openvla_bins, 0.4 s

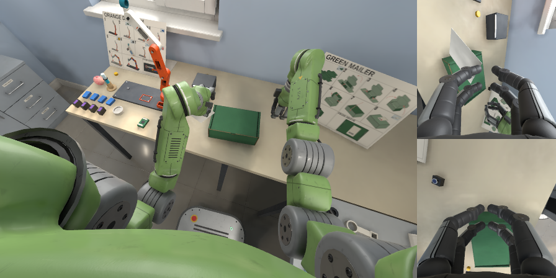R 308 -113 727, 0 49 87, -20 85 -48, 4, tips 18 -11 147, 18 10 146, -18 10 146, -18 -10 147. L -6 -146 624, 25 -22 94, 25 -92 -29, 17, tips 18 16 147, 18 -16 147, -18 -16 146, -18 16 146. Base. Camera 727, 0 -49 -87

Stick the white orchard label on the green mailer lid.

134 127 127 128 128 128 9 128 128 128 128 128 128 128 128 128 128 128 128 170 118 136 129 138 146 32 128 128 128 128 128 128 128 128 128 128 128 128 128 128 128
